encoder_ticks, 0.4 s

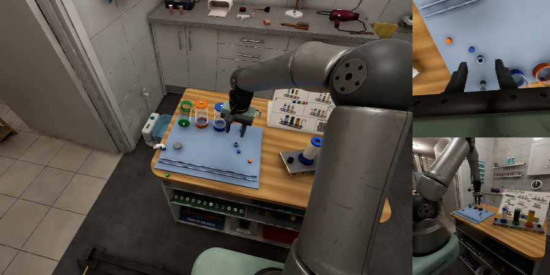R joints 4 33 31 101 -21 52 46, 528 172 140, 0 0 -100, 17 98 0, 45. Torso joints 506. Base. Camera 7 167 713, 63 14 -77, 22 -98 0
2094,2422,2403,3199,1808,2639,2576,45,506,0,0,2048

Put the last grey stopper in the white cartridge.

1946,2483,2381,3132,1792,2644,2695,45,506,0,0,2048
